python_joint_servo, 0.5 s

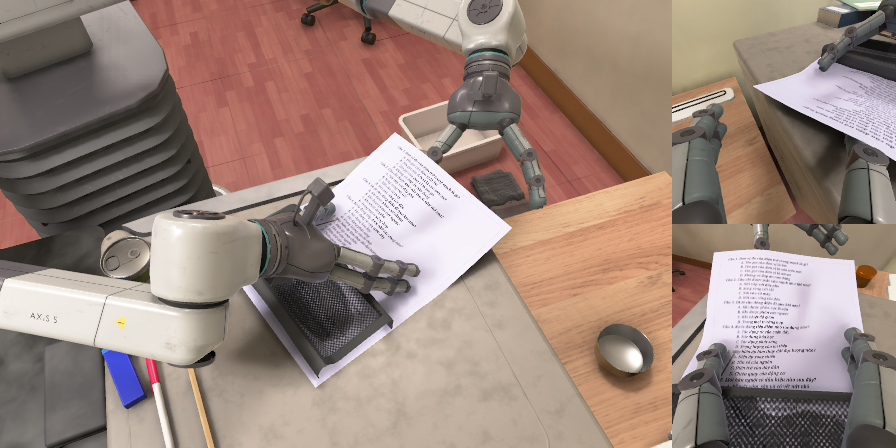R joints 56 0 -54 62 -102 60 -155, 550 244 47, -7 79 -61, 99 14 5, 126, tips 0 -75 146, 12 74 147, -12 74 146. L joints -1 37 20 94 -87 60 -163, 571 404 57, 66 -57 -49, -69 -72 -8, 126, tips 0 75 146, 12 -74 147, -12 -74 147. Torso joints 185. Camera 875 51 571, -55 27 -79, 51 86 -7
right.servo_j([0.978, -0.008, -0.941, 1.089, -1.788, 1.055, -2.697])
right.gripper.move(0.126)
right.move_thumb(0.000, -0.075, 0.146)
right.move_index(0.012, 0.074, 0.147)
right.move_middle(-0.012, 0.074, 0.146)
left.servo_j([-0.018, 0.649, 0.345, 1.649, -1.519, 1.056, -2.847])
left.gripper.move(0.126)
left.move_thumb(0.000, 0.075, 0.146)
left.move_index(0.012, -0.074, 0.147)
left.move_middle(-0.012, -0.074, 0.147)
torso.move(0.185)

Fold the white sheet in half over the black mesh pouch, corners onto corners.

right.servo_j([0.976, -0.008, -0.943, 1.087, -1.790, 1.053, -2.699])
right.move_thumb(0.000, -0.073, 0.146)
right.move_middle(-0.012, 0.072, 0.148)
left.move_middle(-0.012, -0.073, 0.147)
